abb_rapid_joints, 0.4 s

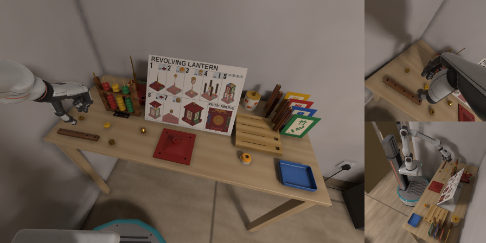R joints -18 -3 125 -41 32 42, 568 128 116, 1 -1 -100, 99 -11 1, 46, tips 21 32 176, 33 100 178, 9 100 178, -14 57 92, -31 57 81. Torso joints 373. Camera 107 -293 622, 66 -1 -75, 2 -100 3
MoveAbsJ [-18.2,-3.1,124.7,-41.4,31.8,41.7], vmax, fine, tool0;
g_MoveTo 46.2;
Set_thumb [21.4,32.4,176.4];
Set_index [33.3,99.6,178.3];
Set_middle [9.3,100.4,178.1];
Set_ring [-13.8,57.0,92.0];
Set_little [-31.1,56.9,81.3];
Set_torso [372.9];

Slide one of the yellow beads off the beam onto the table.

MoveAbsJ [-8.4,-4.9,115.0,-18.4,38.1,2.7], vmax, fine, tool0;
g_MoveTo 46.5;
Set_thumb [21.1,32.0,176.4];
Set_index [33.3,99.7,178.3];
Set_middle [9.3,100.6,178.2];
Set_ring [-13.8,57.0,93.4];
Set_little [-30.6,55.9,84.2];
